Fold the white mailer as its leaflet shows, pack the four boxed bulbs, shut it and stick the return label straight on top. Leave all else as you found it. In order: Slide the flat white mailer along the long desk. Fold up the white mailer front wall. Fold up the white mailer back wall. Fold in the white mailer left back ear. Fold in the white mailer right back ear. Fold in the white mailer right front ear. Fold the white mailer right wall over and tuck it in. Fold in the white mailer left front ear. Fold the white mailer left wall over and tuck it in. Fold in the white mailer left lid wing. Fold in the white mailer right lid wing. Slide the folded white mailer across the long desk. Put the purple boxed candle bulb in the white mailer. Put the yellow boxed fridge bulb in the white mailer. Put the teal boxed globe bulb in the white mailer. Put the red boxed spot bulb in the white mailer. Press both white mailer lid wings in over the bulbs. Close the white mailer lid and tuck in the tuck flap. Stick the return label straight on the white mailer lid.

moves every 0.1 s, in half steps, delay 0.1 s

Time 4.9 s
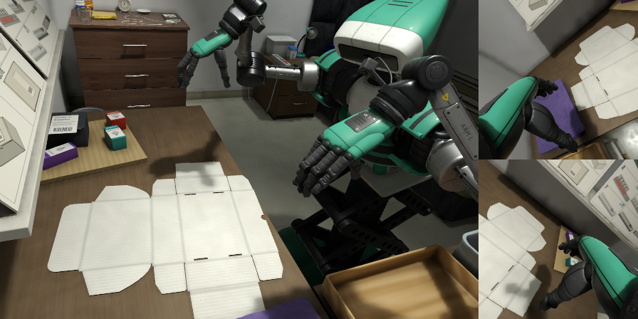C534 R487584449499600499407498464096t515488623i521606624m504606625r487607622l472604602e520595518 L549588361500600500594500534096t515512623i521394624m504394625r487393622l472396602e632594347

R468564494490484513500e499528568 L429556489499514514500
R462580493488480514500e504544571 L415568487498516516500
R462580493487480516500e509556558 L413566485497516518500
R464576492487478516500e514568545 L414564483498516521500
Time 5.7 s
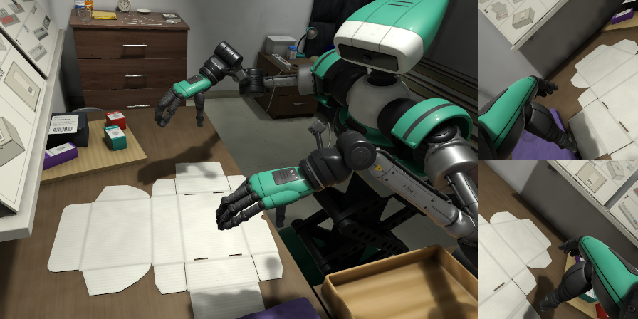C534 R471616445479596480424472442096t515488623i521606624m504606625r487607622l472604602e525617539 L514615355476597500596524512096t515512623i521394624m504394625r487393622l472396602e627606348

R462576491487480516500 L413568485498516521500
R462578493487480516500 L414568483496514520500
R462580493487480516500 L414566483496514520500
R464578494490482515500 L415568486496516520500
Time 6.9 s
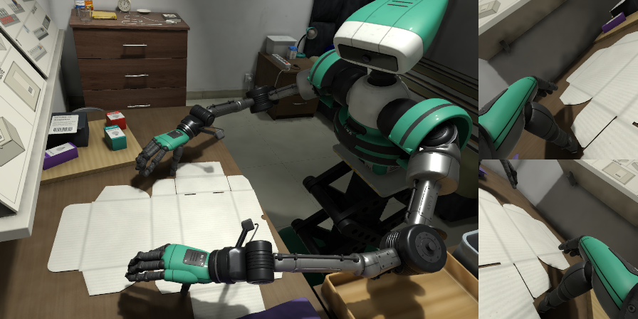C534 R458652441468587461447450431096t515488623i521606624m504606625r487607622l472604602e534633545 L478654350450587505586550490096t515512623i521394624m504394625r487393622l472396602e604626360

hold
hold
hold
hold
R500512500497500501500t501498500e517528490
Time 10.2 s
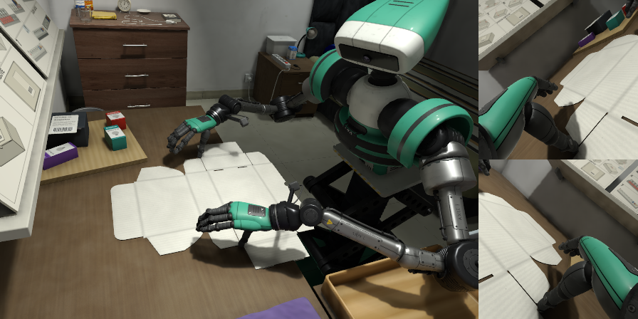C534 R475652471464586465440450438096t517484622i521606624m504606625r487607622l472604602e561648563 L508653386451587503587549492096t519513622i521394624m504394625r487393622l472396602e632631356

R566498544505460498500e521432588 L512494561486542481500t497499501
R582496552507450499500t498500500e525414594 L516496573483552478500
R584496553507448499500t500505502e529426574 L517498576484554476500t496500500
R584498549506448496500t501507503e535454548 L516502578484556474500t498500500
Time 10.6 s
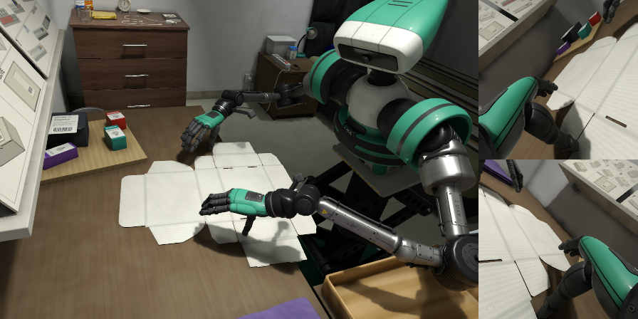C534 R489652480475588460460453421096t514479619i521606624m504606625r487607622l472604602e567633580 L510652399464593507585536462096t517512623i521394624m504394625r487393622l472396602e623624354

R584498549506446496500t501507503e536480527 L516502579484556474500
R585494551508446497500t501505502e535494516 L516498579484554476500
R587496552508446497500 L516500579482554475500
R586496549509446495500 L516500579482554475500
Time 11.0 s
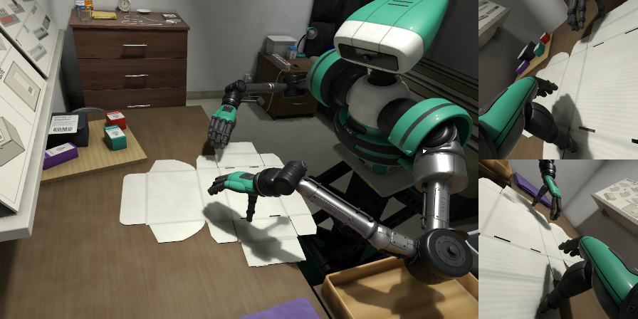C534 R510651492494591459497459409096t515487622i521606624m504606625r487607622l472604602e575631584 L515652418487599504563512423096t515512623i521394624m504394625r487393622l472396602e607624358

R578498546509450495500 L514504577486552477500
R549498528506468496500 L503522562491540486500
R520498510 L491542544497526497500
L490546524500514500500
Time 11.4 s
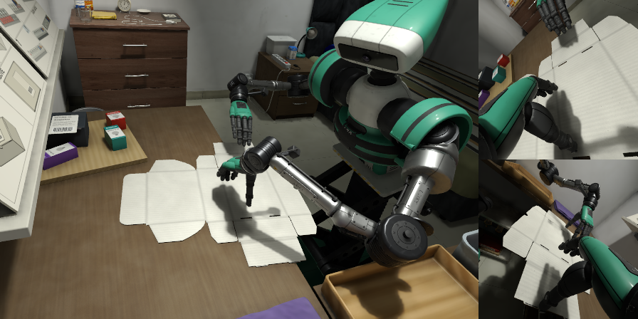C534 R521651498505593462518462409096t515488623i521606624m504606625r487607622l472604602e577630585 L517657432498600499538500407096t515512623i521394624m504394625r487393622l472396602e593626366

L496538509
L499522502
hold
R497502501500500500500
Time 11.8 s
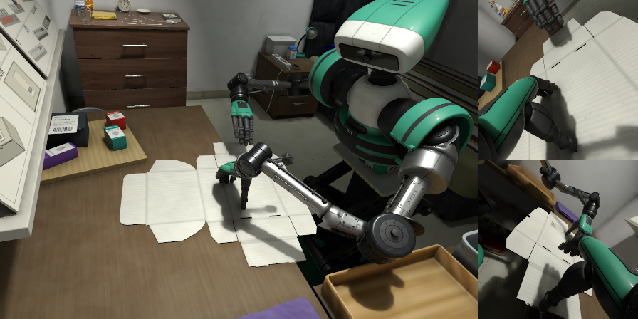C534 R522651498505593463518462409096t515488623i521606624m504606625r487607622l472604602e577630585 L516660433497600501535502406096t515512623i521394624m504395624r487393622l472396602e593627367

Lm500498501
hold
hold
Lm500497502
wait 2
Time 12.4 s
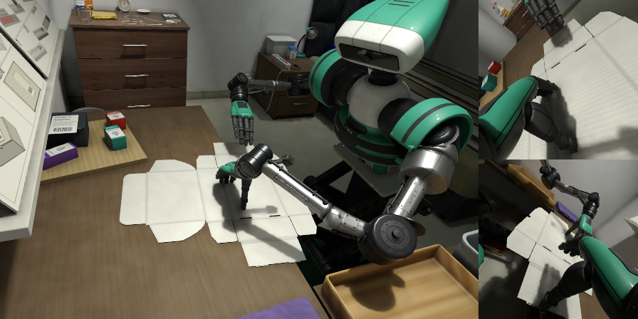C534 R522651498505593463518462409096t515488623i521606624m504606625r487607622l472604602e577630585 L516660433497600501535503407096t515513623i521394624m504395625r487393622l472396602e593628367

R523496490499498497500 L501500496
R549492479498498495500 L504484491t500499500m499496501
R562490475496498494500 L508474469502498501500
R564490476495496496500 L515472446509498504500m500501499
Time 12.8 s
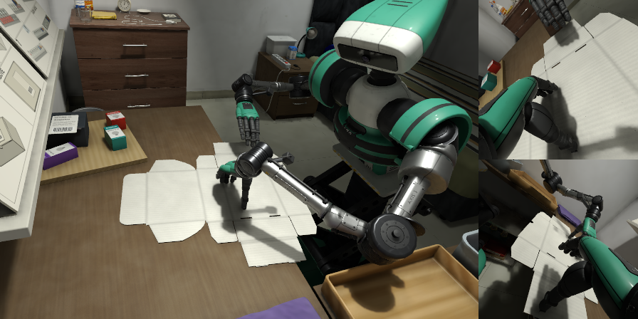C534 R530650495508592461518460410096t515488623i521606624m504606625r487607622l472604602e582632585 L516657430497600501536502407096t515511623i521394624m504391626r487393622l472396602e594626366

R561496477497496497500e529504503 L522482429513496505500t500501500
R551506480498498495500 L520490422515496506500m500502499
R531522487498498495500 L518500428516498504500
R515536495 L515508441511498504500e547494480
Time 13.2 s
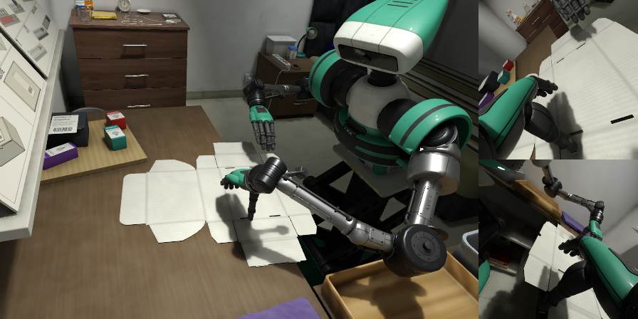C534 R541651490512591460518458411096t515488623i521606624m504606625r487607622l472604602e588634585 L521655415493599512538514408096t515513623i521394624m504394625r487393622l472396602e607626359

R505542498 L509518467506498502500
R500540500 L504522489
R486524499 L501516498
R474508494
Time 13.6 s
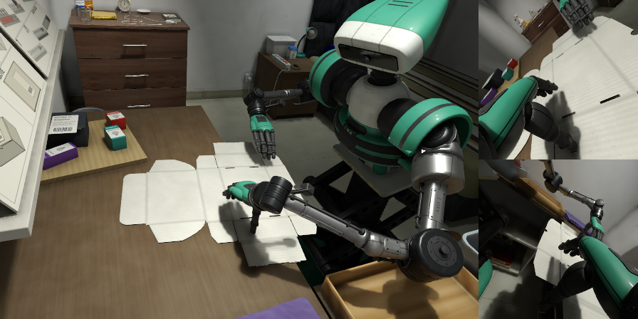C534 R539659489512591459519458411096t515488623i521606624m504606625r487607622l472604602e589635585 L522658410491599514538517409096t515512623i521394624m504394625r487393622l472396602e611626357

R469500496500496500500
R468498498500494500500
R468498500500492500500
R470500501500492500500
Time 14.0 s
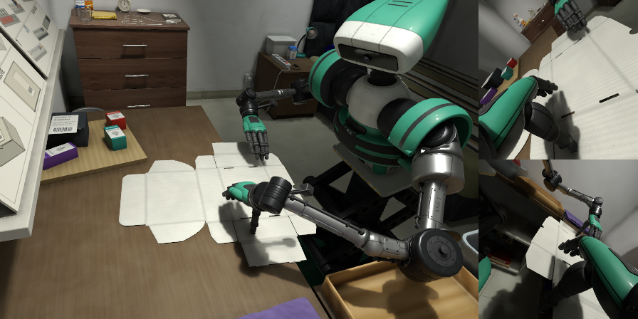C534 R533659489515591460523458412096t515488623i521606624m504606625r487607622l472604602e580634584 L522658410492599514538516409096t515512623i521394624m504394625r487393622l472396602e611626357

R470500501500490500500
R468498500499490502500
R468498500499490502500
R472500500500492500500
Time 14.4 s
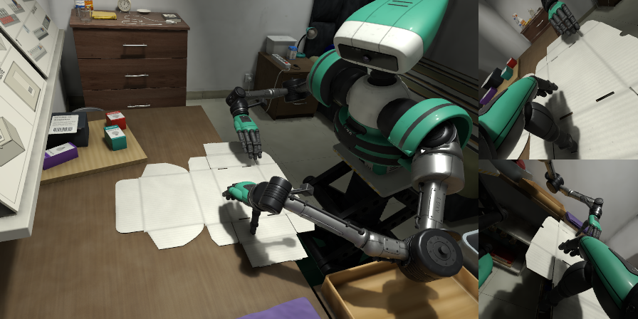C534 R527659489517591461529458414096t515488623i521606624m504606625r487607622l472604602e572635581 L522658410492599514538516409096t515513623i521394624m504394625r487393622l472396602e611626357

R483500500500494500500 Lt500499500
R494500500
Rt499501500
Rt499500500
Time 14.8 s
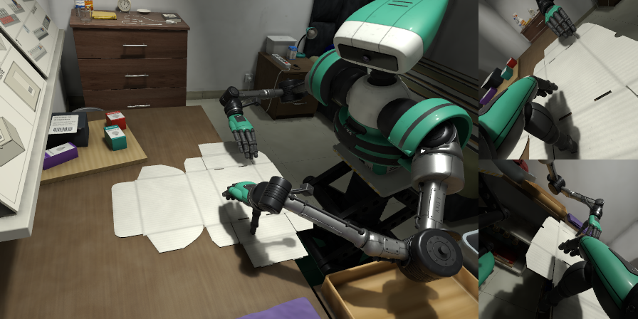C534 R525659489518590461531458415096t515487622i521606624m504606625r487607622l472604602e569635580 L522658410492599514538516409096t515513622i521394624m504394625r487393622l472396602e611626357

Rt499499499
Rt499497498
Rt499496498 Lt500498501
Rt499498499
Rt500500501
R510496508t500502500 Lt501498500
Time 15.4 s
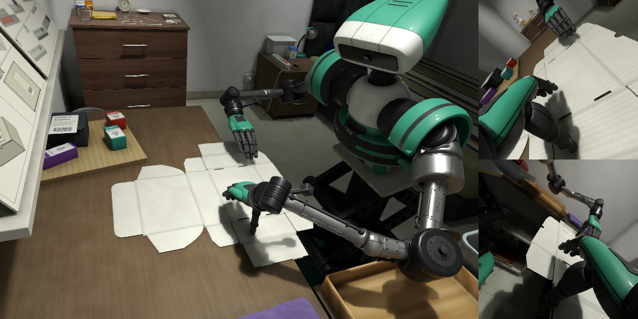C534 R525659489518590461531458415096t515485621i521606624m504606625r487607622l472604602e569635580 L522658410492599514538516409096t515512623i521394624m504394625r487393622l472396602e611626357

R523494518502502501500t500501500
R527488524501504503500t500502501e535480527 L498490510500500500500
R523484529500508504500 L494474526496502499500
R518480531500508504500 L485478554491504496500t500500501
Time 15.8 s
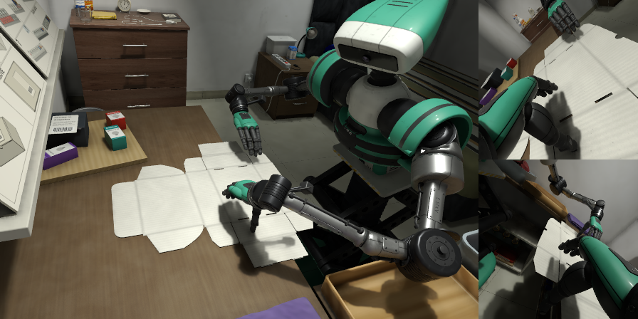C534 R529657494514591461529459414096t515487622i521606624m504606625r487607622l472604602e576632584 L521656413492599513538515409096t516511623i521394624m504394625r487393622l472396602e608626358

R515478532502510505500 L480498582485504494500t500501500
R511484522 L478516592481504493500
R505494509 L478522586483504493500t500501500
R499500502500500500500 L484528556489504496500
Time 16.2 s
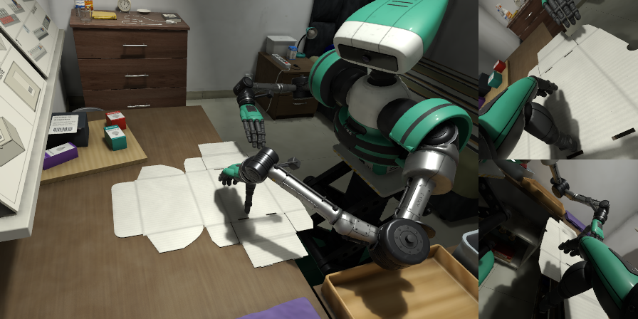C534 R531654499510592461526460412096t515488623i521606624m504606625r487607622l472604602e583632586 L517659432499600500535501406096t515512623i521394624m504394625r487393622l472396602e594627366

L493530523
Rt501500500 L501522503499500502500
L503522497
L501520498
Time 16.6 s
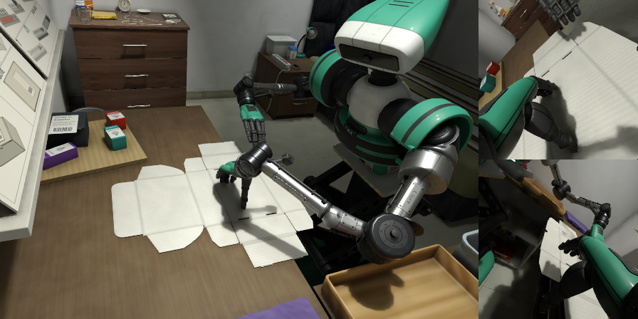C534 R532653499510592461526460412096t515487623i521606624m504606625r487607622l472604602e583632586 L516661433497600501534502406096t515513623i521394624m504395624r487393622l472396602e593628368

hold
R498500499 Lm501498502
hold
Lt500498501m500497502
hold
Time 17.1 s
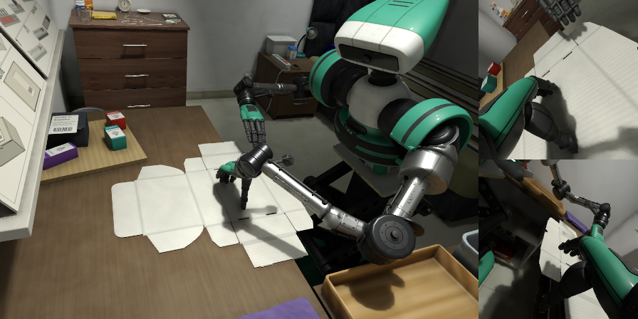C534 R532653499510592461526460412096t516487623i521606624m504606625r487607622l472604602e583632586 L516660434496600501535503406096t515513623i521394624m504395625r487393622l472396602e593628368

R496500499 Lm500496501
hold
Lt499498501m500495501
hold
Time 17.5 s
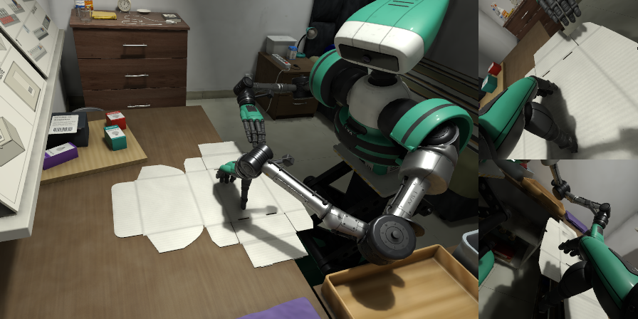C534 R532653498510592461526460412096t516487623i521606624m504606625r487607622l472604602e583632586 L516660433496600501535503406096t515513623i521394624m504395625r487393622l472396602e593628368

Rt501500500i500501500 Lm500495501
R497500501t524515503i501509496m500505499r500501500
Rt552545494i503520490m500517497r499510496l499503498 Lm500495500
Rt558575475i505535476m500530490r497521491l496505496 Lm500494500
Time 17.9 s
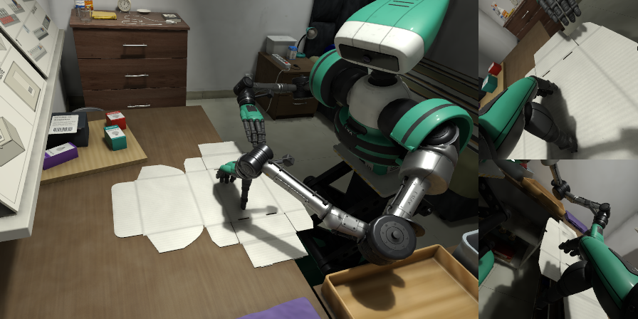C534 R532653498510592461526460412095t541503625i522613621m504613625r487609621l472605602e583632586 L516660433496600502535503406096t515512623i521394624m504395626r487393622l472396602e593628367

Rt529589456i505532475m500537481r496525487l491512490
Rt490576457i503518483m500528481r496525482l489518483
Ri501505494m500514488r498516486
Ri500502497m501506494r499511489l496508491 Lm499494500
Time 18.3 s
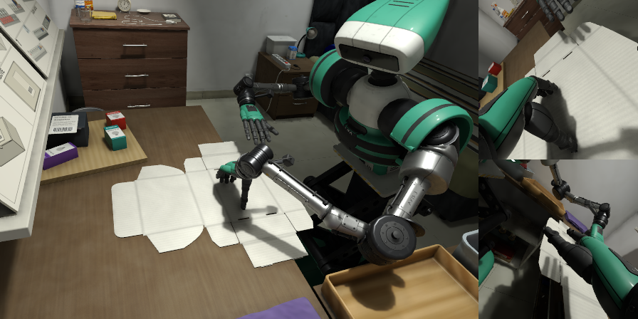C534 R532653498510592461526460412032t565599576i526641600m504651605r483640602l461620589e583632586 L516660433496600501535503406096t515512623i521394624m504395625r487393622l472396602e593628367

Rt491505498i500501499l499503496
R507510499i500501499 Lm499493500
R530542495494502498500i500501499
R555568492490504498500i500502497
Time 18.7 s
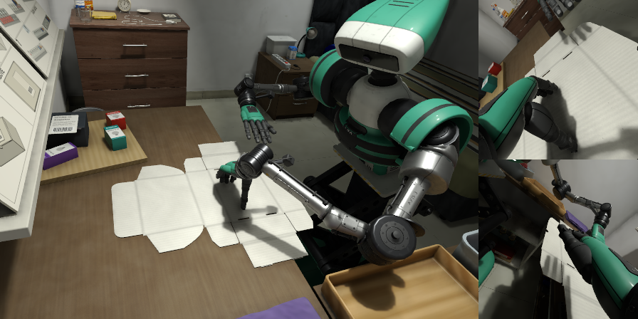C534 R536659497510591459525458413028t556604574i526641600m505653602r482645597l461620588e587634585 L516660433496600502535503406096t515512623i521394624m504395625r487393622l472396602e593628367

R570572491486502497500e592522485
R578564493483498495500i500501499e590512484
R585554497480494492500i500501499e589506482 Lm499492499
R586548496478492491500e579502480
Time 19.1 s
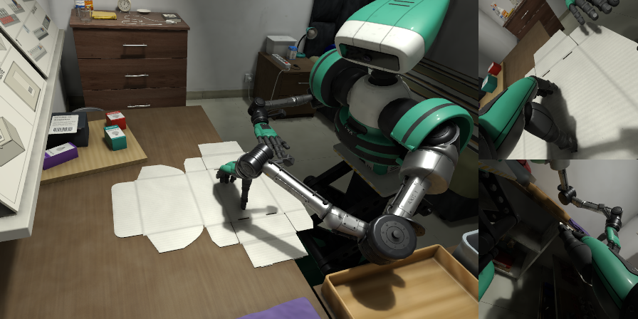C534 R552671496513585449524447419028t556604574i526642600m505653602r483645597l461621588e607638581 L516660433496600501535503406096t515512623i521394624m504394625r487393622l472396602e593628368

R572556486475494492500i500501498
R552568471473494491500
R523574458476496490500
R494564450481498493500i500501499 Lm500496501
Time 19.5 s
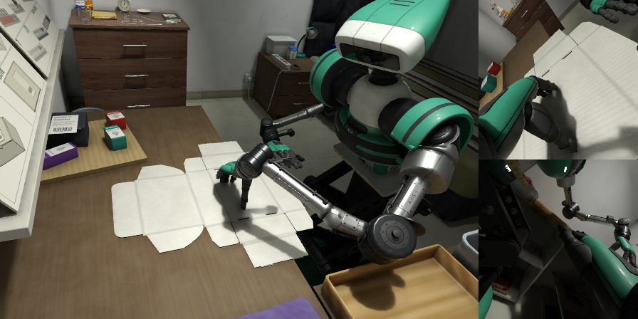C534 R564685489520572434524431431028t556604574i526640601m505653602r483645597l461621588e615643574 L516661433496600501535502406096t515512623i521394624m503391625r487393622l472396602e593628368

R465532452489500496500i500501499
R454496460 Lm500497501
R469464475502502501500i501502498 Lt500498500
R490446487506504502500i501503496 Lm500497500
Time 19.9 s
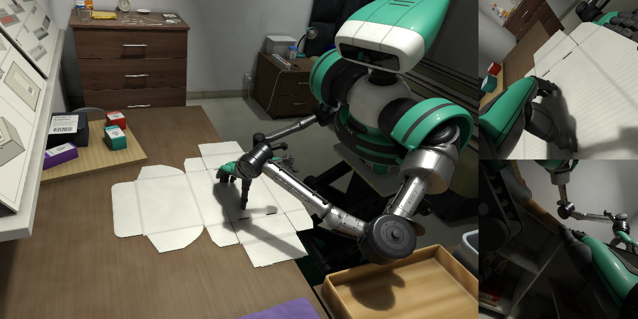C534 R557685480521569431523428435028t556604574i526641600m505653602r483645597l461621588e607650569 L516660433496600501535503406096t515512623i521394624m504392625r487393622l472396602e593628368

R495440491510504502500 Lm500498500
R487442490514504503500i500501499l499502497 Lt500497501
R475444488517504507500i500500499 Lt500496501
R464446488522504509500i500501499r498499501l498504495 Lm500499501
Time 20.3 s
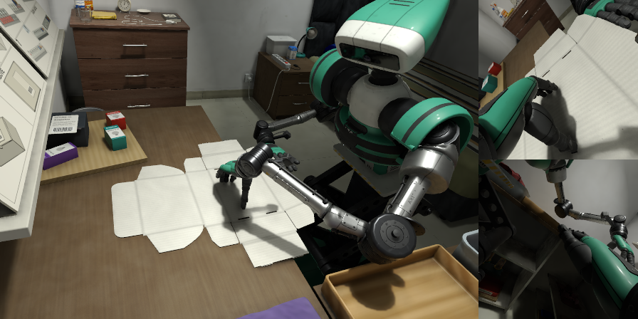C534 R555673479517576437523435427029t556604574i527642599m505653602r486647595l462619590e605647573 L516660434496600501535502406096t515513622i521394624m503392625r487393622l472396602e593628368

R452454490527502509500i500501498r496498503l498504494 Lt500494501
R447462494529500509500r498499501l497505493 Lt501494501
R443470497532500513500i500500499l496505493 Lt501495501m501500502
R443476497531500514500i500499500l495505492 Lm502501502
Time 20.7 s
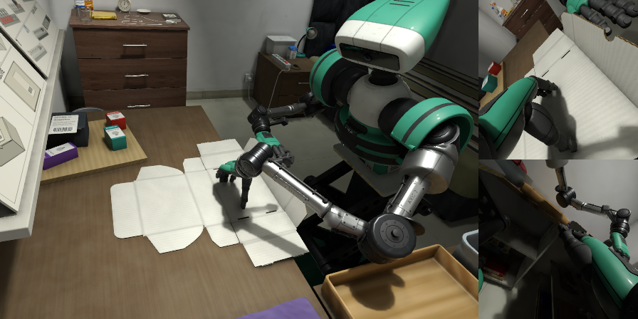C534 R545666478511589455527454415028t556604574i526641600m505653602r482644598l464619590e589644577 L516660433496600500535502406096t515511623i521394624m502391625r487393622l472396602e593628368

R444480495527500517500i500499500r501501499l494505492
R445484493525502519500i500503496l494504492 Lt500497501m503503502
R447484492522504520500l493504492 Lm503504502
R448482490520504521500l493504491 Lt501497501m504504501
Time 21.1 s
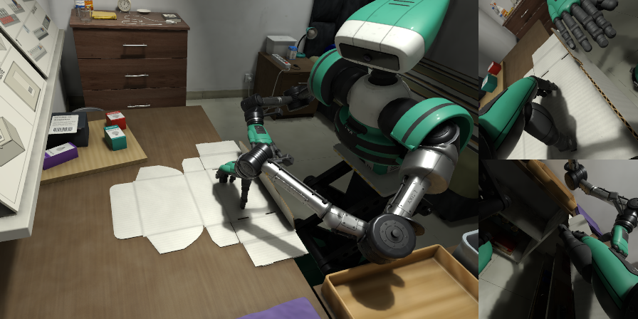C534 R534662478498596473532475408027t556604574i526640602m505653602r483645597l463623585e573641577 L516660433496600501535502406096t515510623i521394624m502390625r487393622l472396602e593628368

R447480487518504520500l492504491 Lm504505501
R449484486516504519500l493503491
R460494488515502517500r498499501l498502495 Lt501497500m504506502
R467506491511502511500r496499501l503498503 Lm504506502
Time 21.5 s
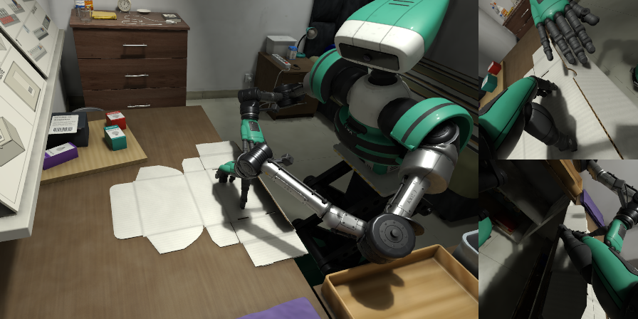C534 R524659475482597486534493406028t556604574i526640601m505653602r487646596l456627577e562639573 L516661434496600500535502406096t515511623i521394624m503391625r487393622l472396602e593628368

R476516495505504504500r496498502l504498505 Lm504507502
R484524496502504501500r495498503l503498505 Lt501496501
R486530497m499500500l502497504 Lm505508502
R486532497r492496505 Lm505509502
